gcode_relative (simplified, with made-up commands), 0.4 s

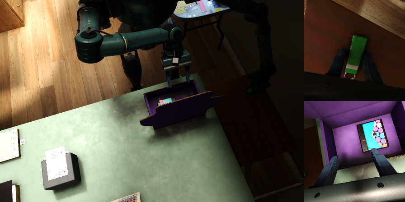R 411 32 419, 55 -1 -84, -2 -100 0, 68. L 390 530 12, 0 0 -100, 97 23 0, 36. Base. Camera 818 -151 1259, -39 6 -92, 27 96 -6

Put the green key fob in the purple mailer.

T2 G91 G1 X0.0 Y0.0 Z0.0 A0.0 B0.0 C0.0 S15.5
